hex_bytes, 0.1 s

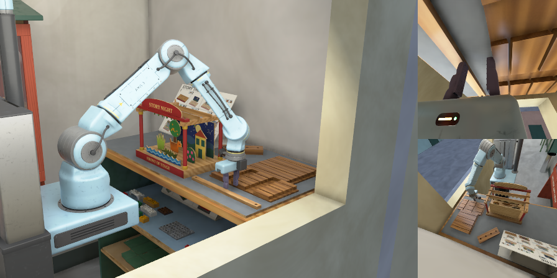R 99 569 1403, 0 100 0, 76 0 65, 36. Camera 603, 0 28 96, 100 -1 0

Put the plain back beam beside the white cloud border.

8018808038008008007FF
